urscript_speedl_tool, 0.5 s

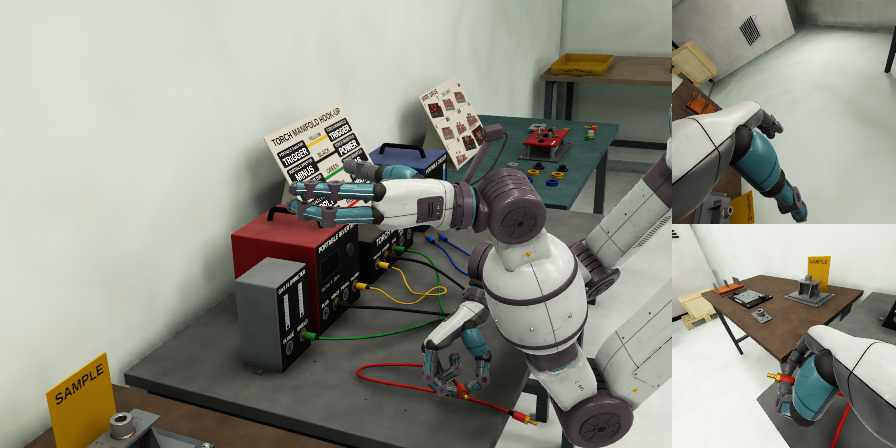R 185 792 1187, 13 80 -58, -99 9 -10, 2, tips 25 41 133, 27 72 135, 9 56 79. L -24 333 1027, -87 -10 49, 49 2 87, 119, tips 21 14 152, 30 -130 154, 6 -130 154. Base. Camera 881, -2 36 93, 100 4 0

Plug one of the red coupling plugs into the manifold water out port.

speedl(in_tool([0.000, 0.005, -0.045, 0.00, 0.00, 0.00]), a=5) # right
rq_move(255) # right
set_thumb([0.000, 0.000, 0.000]) # right
set_index([0.000, 0.000, 0.000]) # right
set_middle([0.000, 0.000, 0.000]) # right
speedl(in_tool([0.000, 0.000, 0.000, 0.00, 0.00, 0.00]), a=5) # left
rq_move(0) # left
set_thumb([0.000, 0.000, 0.000]) # left
set_index([0.000, 0.000, 0.000]) # left
set_middle([0.000, 0.000, 0.000]) # left
set_base([0.000, 0.000, 0.000])
